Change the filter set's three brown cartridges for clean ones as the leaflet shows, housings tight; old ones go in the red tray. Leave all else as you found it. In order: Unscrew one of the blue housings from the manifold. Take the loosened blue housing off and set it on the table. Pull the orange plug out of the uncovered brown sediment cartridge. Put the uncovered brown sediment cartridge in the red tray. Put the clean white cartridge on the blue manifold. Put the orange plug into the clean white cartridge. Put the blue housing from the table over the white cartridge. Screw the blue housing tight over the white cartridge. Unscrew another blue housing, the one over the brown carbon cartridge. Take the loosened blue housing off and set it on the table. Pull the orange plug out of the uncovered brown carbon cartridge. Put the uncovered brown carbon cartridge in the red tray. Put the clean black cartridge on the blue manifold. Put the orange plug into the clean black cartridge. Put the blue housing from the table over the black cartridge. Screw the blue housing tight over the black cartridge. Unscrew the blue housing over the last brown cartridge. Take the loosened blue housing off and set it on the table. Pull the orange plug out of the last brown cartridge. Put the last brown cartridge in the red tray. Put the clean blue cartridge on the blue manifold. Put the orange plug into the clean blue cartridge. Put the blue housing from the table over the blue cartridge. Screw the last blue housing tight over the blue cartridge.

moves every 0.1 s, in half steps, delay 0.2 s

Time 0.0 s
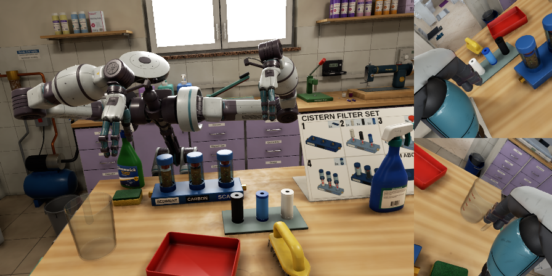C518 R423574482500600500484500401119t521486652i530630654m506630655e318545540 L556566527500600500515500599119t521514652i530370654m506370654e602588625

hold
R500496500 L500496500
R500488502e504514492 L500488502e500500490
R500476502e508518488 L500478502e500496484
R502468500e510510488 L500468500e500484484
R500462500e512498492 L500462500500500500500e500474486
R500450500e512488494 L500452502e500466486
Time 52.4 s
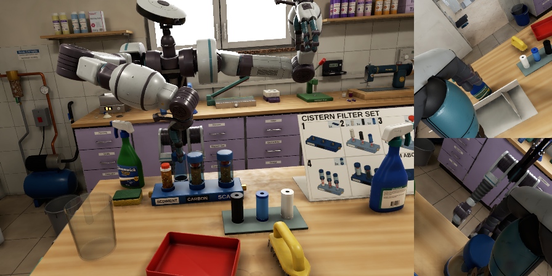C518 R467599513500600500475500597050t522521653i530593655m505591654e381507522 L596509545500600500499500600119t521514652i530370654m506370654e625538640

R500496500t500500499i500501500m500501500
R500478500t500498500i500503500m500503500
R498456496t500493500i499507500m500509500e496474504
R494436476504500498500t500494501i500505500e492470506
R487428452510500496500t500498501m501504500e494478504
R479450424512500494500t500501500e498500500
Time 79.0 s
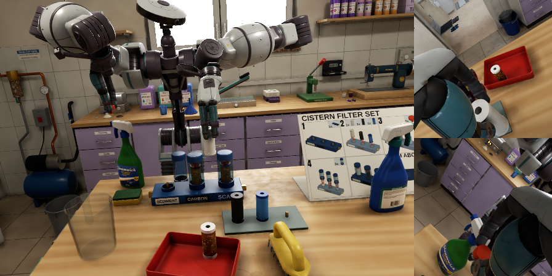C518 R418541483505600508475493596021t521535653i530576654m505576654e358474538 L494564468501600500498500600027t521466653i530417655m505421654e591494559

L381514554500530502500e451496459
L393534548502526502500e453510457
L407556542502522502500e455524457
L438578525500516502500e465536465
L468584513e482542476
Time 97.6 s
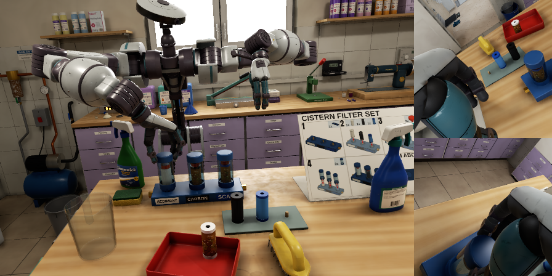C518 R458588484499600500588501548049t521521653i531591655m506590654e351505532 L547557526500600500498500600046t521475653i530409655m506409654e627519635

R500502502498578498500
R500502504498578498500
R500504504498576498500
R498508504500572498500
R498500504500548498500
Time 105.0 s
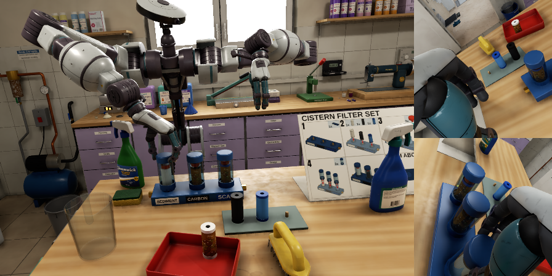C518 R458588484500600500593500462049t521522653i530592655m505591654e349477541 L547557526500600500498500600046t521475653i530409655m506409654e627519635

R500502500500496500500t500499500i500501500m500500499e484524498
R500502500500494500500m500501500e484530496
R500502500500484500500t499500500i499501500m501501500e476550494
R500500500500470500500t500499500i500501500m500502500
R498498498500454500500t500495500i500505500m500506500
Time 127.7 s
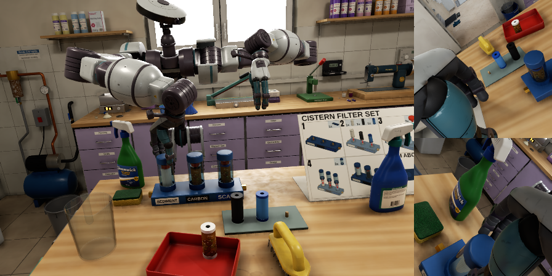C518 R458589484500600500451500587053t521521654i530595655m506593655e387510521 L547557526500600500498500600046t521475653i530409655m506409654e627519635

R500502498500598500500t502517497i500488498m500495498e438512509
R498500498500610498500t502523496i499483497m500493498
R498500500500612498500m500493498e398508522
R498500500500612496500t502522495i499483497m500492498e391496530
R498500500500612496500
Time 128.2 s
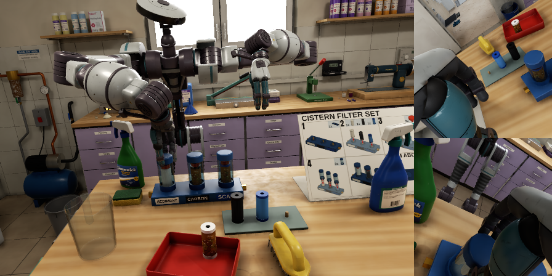C518 R458590484498600499524501597049t521524653i530594654m506592654e376512523 L547557526500600500498500600046t521475653i530409655m506409654e627519635

R500500500498614496500e387478544
R500500500498612496500e397462548
R498500500498602496500e419446545
R498500500498592496500
R500500500498584498500e475410532
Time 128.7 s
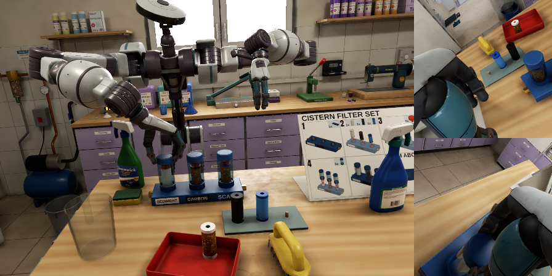C518 R458590484498600500595502531049t522523653i530594654m506591654e349507532 L547557526500600500498500600046t521475653i530409655m506409654e627519635

R500500500498574498500
R500502500498562498500e540374519
R500500500498538500500
hold
R500500500498502500500
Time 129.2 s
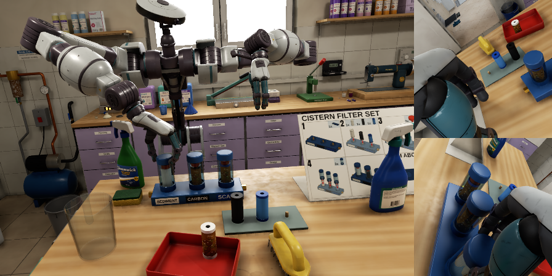C518 R458590484500600500593500464049t522523653i530593654m505591654e349478540 L547557526500600500498500600046t521475653i530409655m506409654e627519635

hold
hold
Rt501519497i499487498m501495499e496510498
Rt500507499i500495499m500498499e488520498
R500500500500498500500t500499500i500501500m500501500
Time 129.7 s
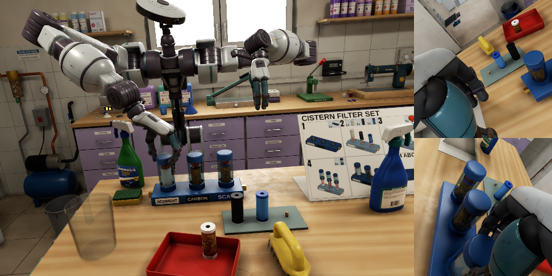C518 R458590484500600500593500463049t521523653i530593654m505591654e349476541 L547557526500600500498500600046t521475653i530409655m506409654e627519635

R500500500500494500500e484526498
R500502500500482500500i500501500m500501500
R500500500500470500500t499500500m500501500
R500500500500454500500t500498500i500502500m500503500
R500500498500440500500t500496500i500505500m500507500e490594482
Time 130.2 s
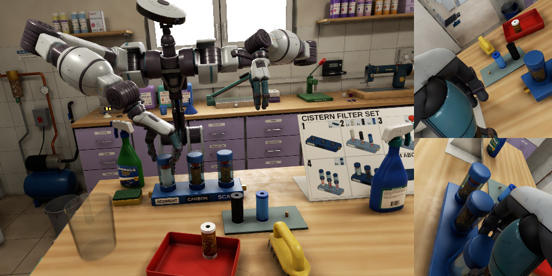C518 R458590484499600499596501471053t522520653i530595654m505592654e345484540 L547557526500600500498500600046t521475653i530409655m506409654e627519635

R500502498502430500500t500496500i500504500
R502500498502418500500t500498500i500502500e535576469
R502502500502406500500
R504498500502402500500e579544459
R504502500502402502500e595526456
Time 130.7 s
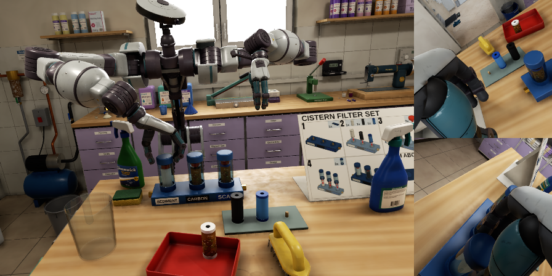C518 R458590484500600499595501532063t521516653i530599654m505600654e344507535 L547557526500600500498500600046t521475653i530409655m506409654e627519635

R504500498502402502500
R502500500502400504500e605508464
R502500500500400504500e605486470
R502498500500402504500e600474478
R502498500500402504500e592480482
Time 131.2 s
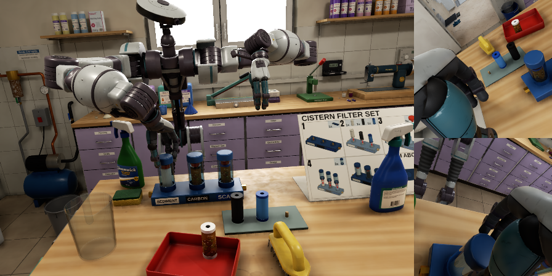C518 R458590484502600499533500594063t521516653i530599654m505600654e366515525 L547557526500600500498500600046t521475653i530409655m506409654e627519635

R502498500498404506500e578480489
R502502500498414506500
R500500500498430504500e542482495
R500500500500460504500
R500498500
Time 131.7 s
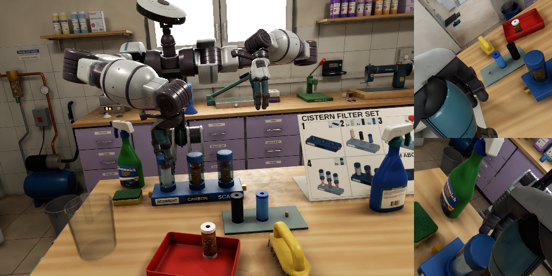C518 R458590484501600500452500588063t521516653i530599654m505600654e385511521 L547557526500600500498500600046t521475653i530409655m506409654e627519635

hold
hold
Rt500503500i500498500m500498500
R500500500498502500500t500506500i500495500m500496500
R500500500498506500500m500496500
R500500500500510500500t500504500i500496500m500496500
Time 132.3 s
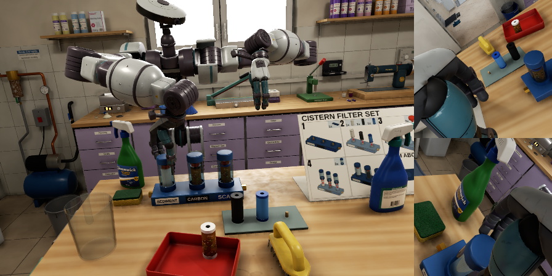C518 R458590484499600500443500582060t522518653i530598654m505599654e388509521 L547557526500600500498500600046t521475653i530409655m506409654e627519635

R500500500500526500500t500499500i500501500m500496500
R500500500500544500500m500496500e480508502
R500500500500562498500m501500500
R498500498500572498500t501510499i499493499m501498499e454510505
R498502498500578498500t501521497i499486499m500495499
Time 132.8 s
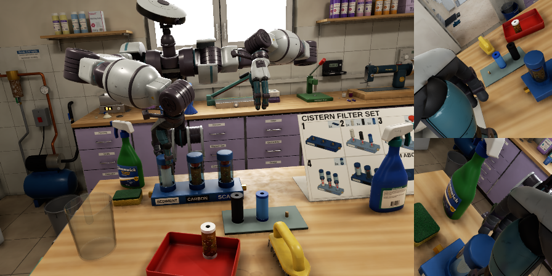C518 R458590484499600499464500593054t521520653i530597654m505593654e384511521 L547557526500600500498500600046t521475653i530409655m506409654e627519635

R498500500500580498500t502528494i499481497m500491498e436506511
R498500500500578498500
R500500500500576498500t503527494i500480496m500490498e428500519
R500500500500568496500
R500500500500558496500e438494519
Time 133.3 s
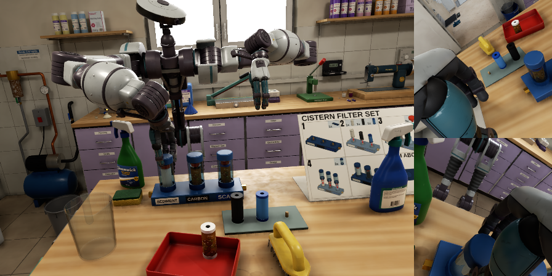C518 R458590484498600499527501596049t521524653i530595654m506593654e372512524 L547557526500600500498500600046t521475653i530409655m506409654e627519635

R500500500500552498500
R500500500500550498500
R500500500500550498500e448490521
R500500500498550498500
R500500500498550498500e452482523
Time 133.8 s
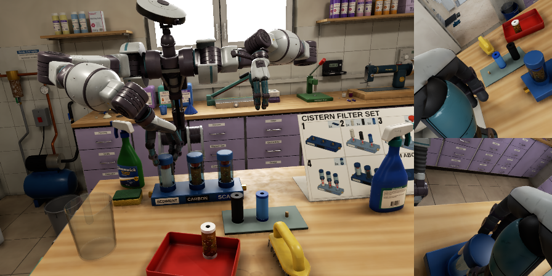C518 R458590484499600500573501569049t521524653i530594654m506592654e357511528 L547557526500600500498500600046t521475653i530409655m506409654e627519635

R500500500500550498500
R500500500500550498500e464472521
R500502500498548498500
R500502500498548498500
R500502500500550500500e482452518
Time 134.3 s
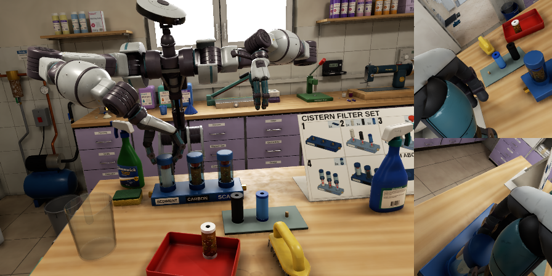C518 R458590484499600500597501525049t521524653i530594654m506591654e345504535 L547557526500600500498500600046t521475653i530409655m506409654e627519635

R500502500500550500500
R500502500498550500500
R500502500498550500500e512428514
R500502498498548500500
R500502498500530500500
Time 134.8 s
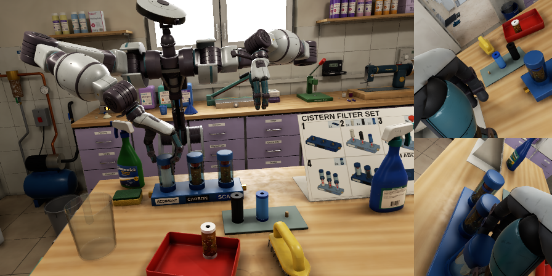C518 R458590484499600500599501484048t520524653i531593654m506592654e343492539 L547557526500600500498500600046t521475653i530409655m506409654e627519635

R500502498500512500500t507528494i498482497
hold
hold
R500500498500500500500
Rt508528493
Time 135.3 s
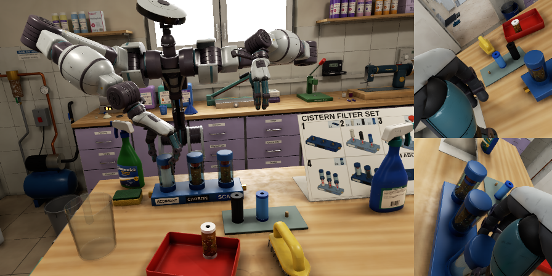C518 R458590484500600500593500463049t518523653i531593655m506592654e346481540 L547557526500600500498500600046t521475653i530409655m506409654e627519635

hold
hold
R500500500500500500500
Rt509529494
hold
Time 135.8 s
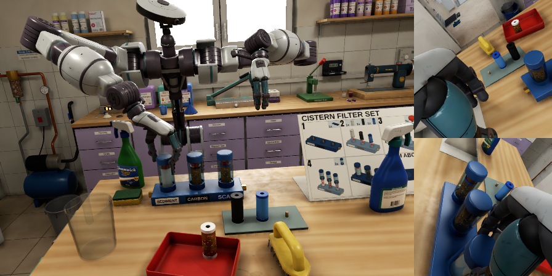C518 R458590484500600500593500464049t519524653i530593655m505592654e346482540 L547557526500600500498500600046t521475653i530409655m506409654e627519635

hold
Rt508527494i499483496
Rt504513498i499492499m500496499
R500502498t500500499i500500501m500500501e500500500
Rt500499500i500501500m500501500e496512498
R500502498498498502500e488524498
R500502500500486502500t500501500i500501499m500501499e480544496
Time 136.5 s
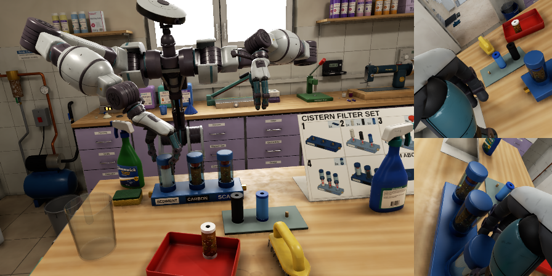C518 R458590484500600500593500464052t519522653i530594655m505593655e345483540 L547557526500600500498500600046t521475653i530409655m506409654e627519635

R500500498500472500500t500499500i500501500m500502500
R500502500500454498500t500495500i500505500m500505500
R500500498500442500500t501494500i500506500m500505500e494586484
R500500498502432500500t502496500i500504500
R502500498502420500500t502499500i499500500e537568469
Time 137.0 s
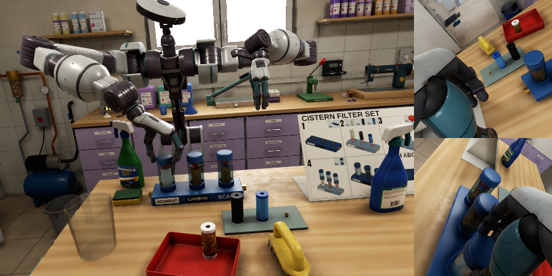C518 R458590484500600499599500489059t519518653i530598655m505597654e340497539 L547557526500600500498500600046t521475653i530409655m506409654e627519635

R502502500502408500500
R504500500502402500500t501501500e581540459
R504500500502400502500i500499500
R504498500500400502500e603512460
R502502500502404504500
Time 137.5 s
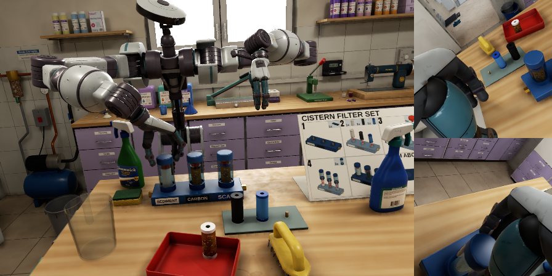C518 R458590484501600499578500563063t521516653i529600655m505599654e350514531 L547557526500600500498500600046t521475653i530409655m506409654e627519635

R504500500500414504500e596494470
R504500500500428504500e580478479
R502498500500456504500
R500498500
hold
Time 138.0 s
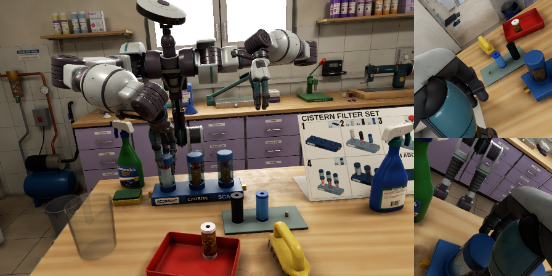C518 R458590484501600500513500599062t521516653i530599655m505599654e373515523 L547557526500600500498500600046t521475653i530409655m506409654e627519635

hold
hold
hold
Rt500504500i500496500m500497500
R500500500500502502500t500505500i500495500m501495500
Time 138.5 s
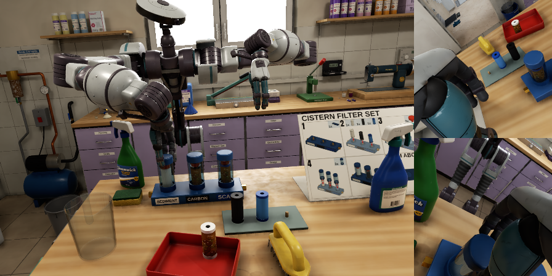C518 R458590484500600500511500599062t521516653i530599655m505599654e375514523 L547557526500600500498500600046t521475653i530409655m506409654e627519635

R498500500500506500500t500505500i500495500
R500500500500510500500t500504500i500499500m500495500
R500500500500526500500t500504500m500496500
R500500500500542500500t500499500m500499500e462498511
R498500500500552500500t501509499i500493499m500498499
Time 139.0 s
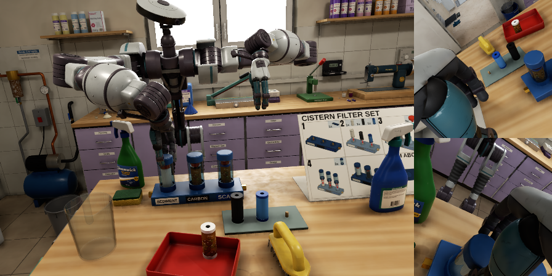C518 R458590484499600500517500599053t521521653i530595655m506593654e374514523 L547557526500600500498500600046t521475653i530409655m506409654e627519635

R498500500500556498500t503520497i500486498m500495499e446494515
R498502500500556498500t503528494i500480496m500492498
R500500500500556498500t506527494
R500500500500556498500t509528494i498480496m500490498e442492521
R500500500498554498500t513528494
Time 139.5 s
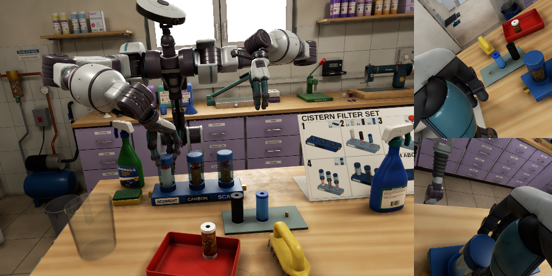C518 R458590484499600500560501580048t515524652i532593654m506592654e363513526 L547557526500600500498500600046t521475653i530409655m506409654e627519635

R500500500498544498500t516527495
R498498500500532498500t519528495
R500500500500490500500e510500496
Rt525528495
hold
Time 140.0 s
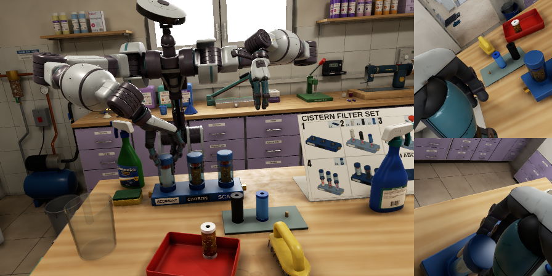C518 R458590484499600500582501557045t507525651i532591654m506590654e353512530 L547557526500600500498500600046t521475653i530409655m506409654e627519635

hold
Rt522529494m500494498
Rt513516498i498489498m500496499
R498500502500506498500t501501500i500499500m500499500
Rt500499500i500501500m500501500
